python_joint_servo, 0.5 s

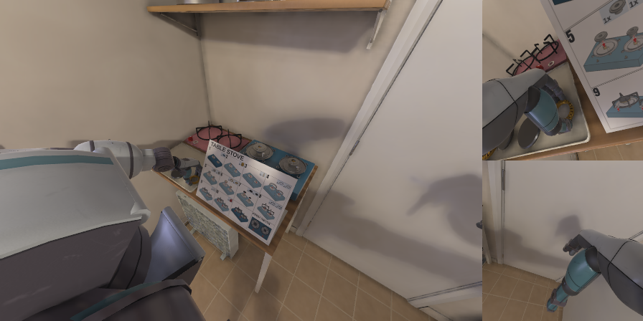R joints 86 64 -81 115 -126 68 -124, 672 -287 245, 0 0 -100, 100 0 0, 119, tips 21 -14 152, 30 130 154, 6 130 155. L joints 109 117 -132 116 40 -33 47, 333 659 24, 0 0 -100, -94 -34 0, 51, tips 22 -23 153, 30 -93 155, 6 -95 155. Torso joints 562. Base. Head 45 42. Camera 96 59 689, 53 53 -67, 71 -71 0
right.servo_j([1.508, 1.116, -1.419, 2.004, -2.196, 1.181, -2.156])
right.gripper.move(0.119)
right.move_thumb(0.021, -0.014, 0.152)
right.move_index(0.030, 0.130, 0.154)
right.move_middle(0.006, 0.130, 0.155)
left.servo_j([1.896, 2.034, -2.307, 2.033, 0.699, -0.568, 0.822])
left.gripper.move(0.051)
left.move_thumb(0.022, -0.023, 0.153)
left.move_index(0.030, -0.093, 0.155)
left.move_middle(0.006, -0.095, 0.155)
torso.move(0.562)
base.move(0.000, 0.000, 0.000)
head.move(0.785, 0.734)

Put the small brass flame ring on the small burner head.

right.servo_j([1.508, 1.116, -1.419, 2.002, -2.195, 1.181, -2.157])
left.servo_j([1.842, 1.994, -2.143, 2.041, 0.868, -0.636, 0.716])
left.gripper.move(0.036)
left.move_thumb(0.023, -0.038, 0.151)
left.move_index(0.030, -0.083, 0.153)
left.move_middle(0.006, -0.088, 0.153)
